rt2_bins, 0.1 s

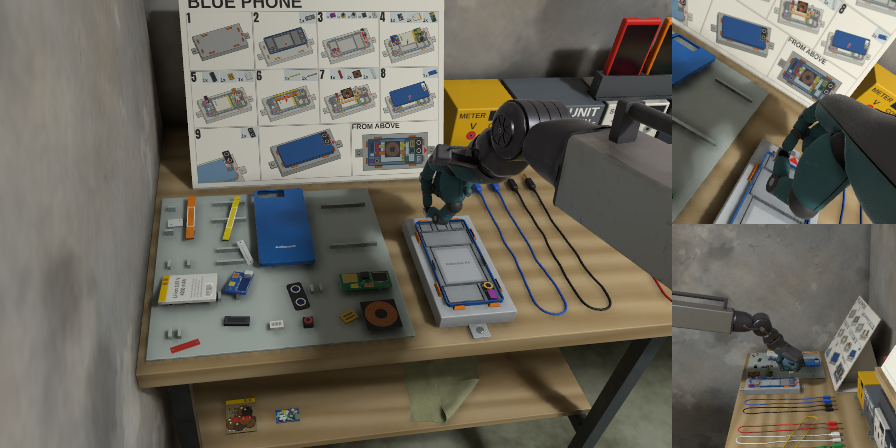R 490 -622 53, 16 13 -98, 42 -91 -6, 0, tips 18 36 104, 19 59 104, 7 33 76, -8 29 69, -17 31 61. Base. Camera 487 56 588, 15 -74 -65, -97 -25 6

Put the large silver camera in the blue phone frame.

0 128 127 126 128 128 128 255 128 128 128 128 128 128 128 128 128 128 128 128 128 128 128 128 128 128
